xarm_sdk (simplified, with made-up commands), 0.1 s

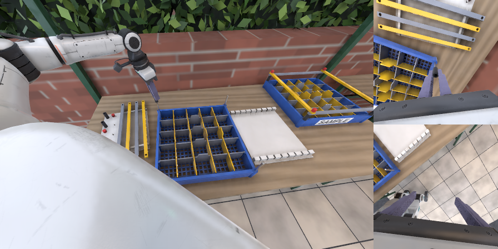R 350 -370 295, 0 1 -100, -8 -100 -1, 128. L 486 458 154, 16 -6 -98, 35 94 0, 16. Base. Head 33 50. Camera 135 42 550, 54 35 -77, 54 -84 0
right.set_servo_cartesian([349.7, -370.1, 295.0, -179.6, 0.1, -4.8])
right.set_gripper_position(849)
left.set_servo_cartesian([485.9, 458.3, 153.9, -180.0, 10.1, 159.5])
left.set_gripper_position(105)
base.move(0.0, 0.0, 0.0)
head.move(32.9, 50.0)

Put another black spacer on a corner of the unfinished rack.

right.set_servo_cartesian([349.6, -370.2, 295.0, -179.6, 0.1, -4.8])
left.set_servo_cartesian([485.7, 458.6, 149.3, -180.1, 10.0, 159.5])
left.set_gripper_position(0)
